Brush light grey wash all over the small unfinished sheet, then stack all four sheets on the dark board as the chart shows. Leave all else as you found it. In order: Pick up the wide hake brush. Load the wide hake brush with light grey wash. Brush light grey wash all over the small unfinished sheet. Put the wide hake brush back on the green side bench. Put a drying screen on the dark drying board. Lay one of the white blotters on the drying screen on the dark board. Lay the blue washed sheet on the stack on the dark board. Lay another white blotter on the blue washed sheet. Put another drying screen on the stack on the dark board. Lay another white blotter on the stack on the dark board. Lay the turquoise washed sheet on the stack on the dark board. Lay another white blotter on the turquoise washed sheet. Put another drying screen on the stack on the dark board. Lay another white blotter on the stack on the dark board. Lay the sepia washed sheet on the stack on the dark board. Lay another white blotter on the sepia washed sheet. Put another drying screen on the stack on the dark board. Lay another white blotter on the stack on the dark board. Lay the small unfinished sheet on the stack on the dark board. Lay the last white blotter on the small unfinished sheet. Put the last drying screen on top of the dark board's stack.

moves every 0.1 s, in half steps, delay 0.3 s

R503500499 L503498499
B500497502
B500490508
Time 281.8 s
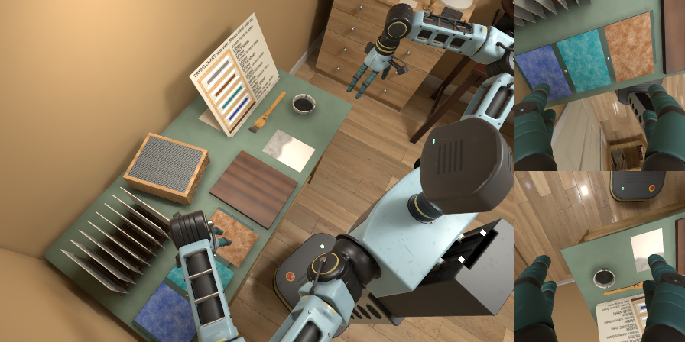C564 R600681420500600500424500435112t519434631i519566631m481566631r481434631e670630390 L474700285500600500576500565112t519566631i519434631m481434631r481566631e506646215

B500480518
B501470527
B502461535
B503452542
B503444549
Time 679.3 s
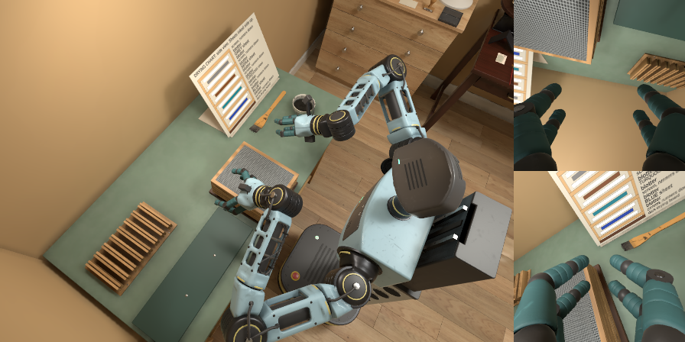C564 R533701393434562543573539556024t518480631i519520631m481520631r481480631e619676426 L490701330438567542457515411090t518553631i519447631m481447631r481553631e502689238

hold
hold
hold
hold
hold
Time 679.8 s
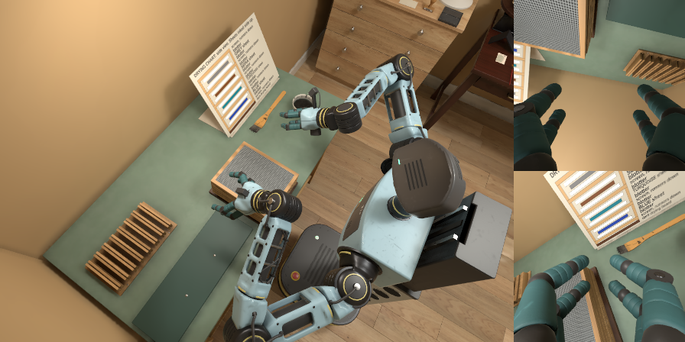C564 R535698395435562544574539555024t518480631i519520631m481520631r481480631e622675427 L489698327438567541457515411090t518553631i519447631m481447631r481553631e503689236

hold
L501500498500502500500
hold
hold
L503498499
hold
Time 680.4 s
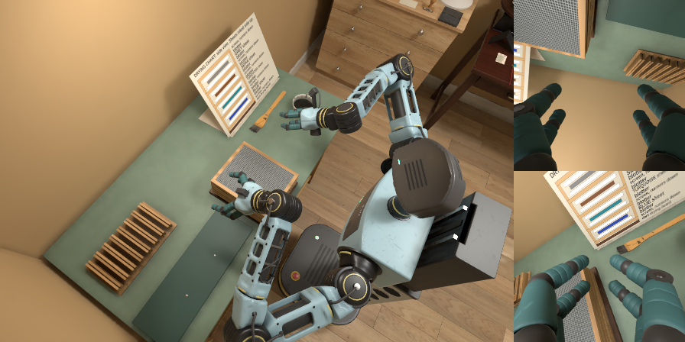C564 R535699395435562544574539555024t518480631i519520631m481520631r481480631e622675427 L489698327438567542456515411090t518553631i519447631m481447631r481553631e503689235

hold
hold
hold
hold
hold
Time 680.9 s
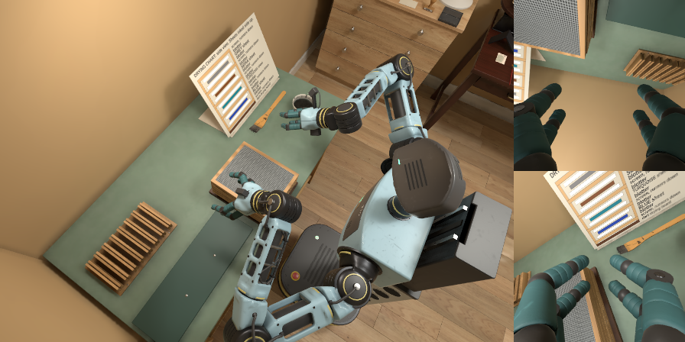C564 R535699395435562544574539555024t518480631i519520631m481520631r481480631e622675427 L489698327439567542456515411090t518553631i519447631m481447631r481553631e503689235

hold
hold
hold
hold
hold
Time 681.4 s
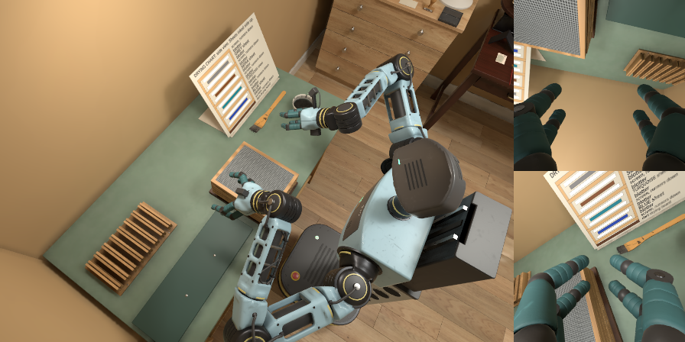C564 R535698395435562544574539555024t518480631i519520631m481520631r481480631e622675427 L489698327439567542456515411090t518553631i519447631m481447631r481553631e503689235

done
